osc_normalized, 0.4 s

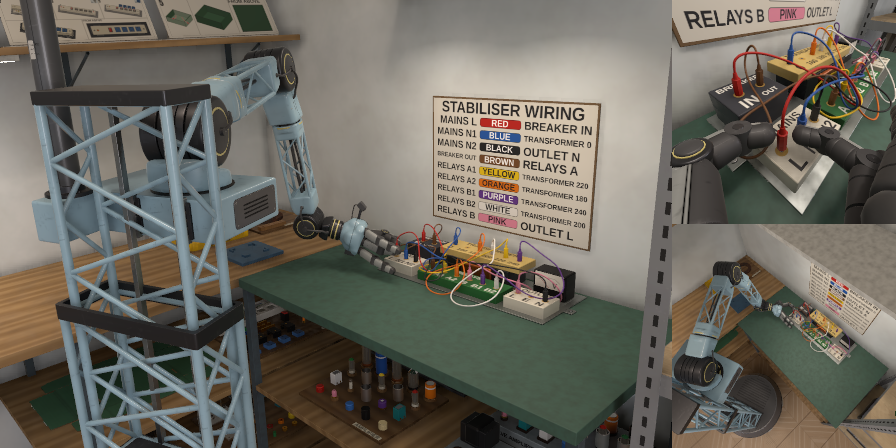R 754 -150 903, 30 -91 -28, -95 -32 0, 17, tips 0 -21 158, 30 118 162, 0 19 160, -30 118 162. Camera -857 -792 1505, 85 45 -29, 45 -89 -5

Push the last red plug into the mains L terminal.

[0.000, 0.002, 0.000, 0.000, 0.000, 0.001, 0.89, 0.000, -0.013, 0.004, 0.000, 0.000, 0.000, 0.000, -0.017, 0.002, 0.000, 0.000, 0.000]
